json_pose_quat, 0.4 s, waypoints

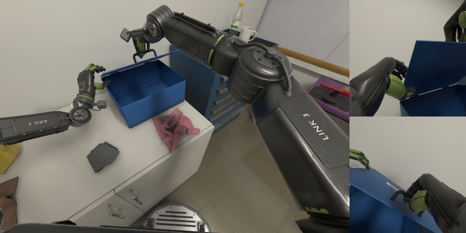R 667 184 320, 29 21 -93, 72 60 36, 0, tips 14 42 122, 17 52 124, 4 52 123, -12 55 121, -29 55 109. L 613 348 247, 93 -19 -32, -36 -30 -88, 32, tips 15 -24 124, 21 -71 125, 4 -72 125, -13 -71 122, -28 -72 109. Base. Head 3 49. Camera 102 8 572, 66 3 -75, 5 -100 0
{"right": {"position": [0.667, 0.184, 0.320], "rotation": [0.086, 0.417, 0.891, 0.159], "gripper": 0.000, "thumb": [0.014, 0.042, 0.122], "index": [0.017, 0.052, 0.124], "middle": [0.004, 0.052, 0.123], "ring": [-0.012, 0.055, 0.121], "little": [-0.029, 0.055, 0.109]}, "left": {"position": [0.613, 0.348, 0.247], "rotation": [0.276, -0.621, 0.522, -0.515], "gripper": 0.032, "thumb": [0.015, -0.024, 0.124], "index": [0.021, -0.071, 0.125], "middle": [0.004, -0.072, 0.125], "ring": [-0.013, -0.071, 0.122], "little": [-0.028, -0.072, 0.109]}, "base": [0.000, 0.000, 0.000], "head": [0.049, 0.850]}

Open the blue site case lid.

{"right": {"position": [0.667, 0.183, 0.321], "rotation": [0.083, 0.421, 0.889, 0.161], "thumb": [0.019, 0.069, 0.108], "index": [0.020, 0.039, 0.118], "middle": [0.004, 0.047, 0.120], "ring": [-0.011, 0.051, 0.120], "little": [-0.029, 0.050, 0.109]}, "left": {"position": [0.630, 0.344, 0.242], "rotation": [0.277, -0.622, 0.522, -0.514], "gripper": 0.030, "index": [0.021, -0.069, 0.125], "middle": [0.004, -0.069, 0.125]}, "head": [0.048, 0.850]}
